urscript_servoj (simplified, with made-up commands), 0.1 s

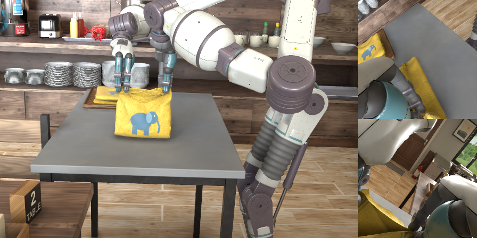R joints 74 23 -83 98 83 -38 -24, 567 228 172, 2 29 -96, 3 96 29, 0, tips 22 47 154, 31 67 155, 6 64 155. L joints 24 48 -18 128 73 -95 -44, 429 234 174, 0 21 -98, 2 98 21, 0, tips 20 -49 154, 29 -67 155, 6 -64 154. Torso joints 546. Base. Camera 474 1657 487, -6 -96 -28, -100 5 5
right: servoj([1.2935, 0.3950, -1.4415, 1.7120, 1.4436, -0.6648, -0.4191])
right: rq_move(255)
right: set_thumb([0.022, 0.047, 0.154])
right: set_index([0.031, 0.067, 0.155])
right: set_middle([0.006, 0.064, 0.155])
left: servoj([0.4259, 0.8360, -0.3184, 2.2378, 1.2827, -1.6663, -0.7725])
left: rq_move(255)
left: set_thumb([0.020, -0.049, 0.154])
left: set_index([0.029, -0.067, 0.155])
left: set_middle([0.006, -0.064, 0.154])
set_torso([0.546])
set_base([0.000, 0.000, 0.0000])

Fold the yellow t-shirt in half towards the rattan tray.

right: servoj([1.2782, 0.4306, -1.4270, 1.7351, 1.4707, -0.6556, -0.4537])
right: set_thumb([0.024, 0.071, 0.145])
right: set_index([0.029, 0.051, 0.148])
right: set_middle([0.007, 0.056, 0.151])
left: servoj([0.4515, 0.8135, -0.3518, 2.2529, 1.2575, -1.6805, -0.7367])
left: set_thumb([0.023, -0.074, 0.144])
left: set_index([0.029, -0.050, 0.148])
left: set_middle([0.006, -0.057, 0.150])
set_base([0.000, 0.000, -0.0002])
